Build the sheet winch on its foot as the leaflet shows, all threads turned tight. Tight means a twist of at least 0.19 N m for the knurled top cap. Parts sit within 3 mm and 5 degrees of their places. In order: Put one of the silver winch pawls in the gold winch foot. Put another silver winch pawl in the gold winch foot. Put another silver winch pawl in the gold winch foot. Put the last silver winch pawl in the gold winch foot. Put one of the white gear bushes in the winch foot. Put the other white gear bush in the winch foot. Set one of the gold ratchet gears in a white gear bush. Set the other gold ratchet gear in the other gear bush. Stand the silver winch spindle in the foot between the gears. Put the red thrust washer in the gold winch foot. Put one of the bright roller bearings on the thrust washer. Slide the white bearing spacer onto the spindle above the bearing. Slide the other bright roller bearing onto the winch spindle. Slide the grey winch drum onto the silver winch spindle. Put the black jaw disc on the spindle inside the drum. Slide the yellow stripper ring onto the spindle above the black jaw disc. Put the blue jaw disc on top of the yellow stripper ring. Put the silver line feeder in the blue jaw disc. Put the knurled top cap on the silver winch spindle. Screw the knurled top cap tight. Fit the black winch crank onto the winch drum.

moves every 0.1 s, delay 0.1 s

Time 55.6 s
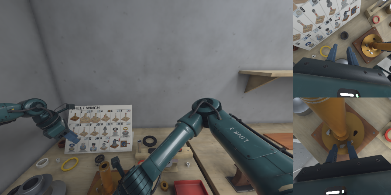C520 R472619305455586525549500587031e556539327 L416589344530591529569500428030e384524256 E482519

R525490494500484501500
R529497493501483501500
R529501493501482502500
R528502493500482502500e546502488
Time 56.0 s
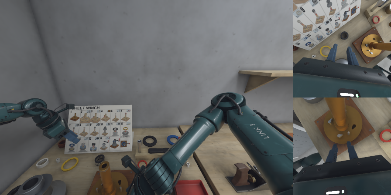C520 R484617302449585514526500597031e573535323 L416589344530591529569500428030e384524256 E482519

R527502494500482501500e545504486
R527503494500482501500e539503483
R526503494500481501500e534498482
R525502493500481501500e529495482
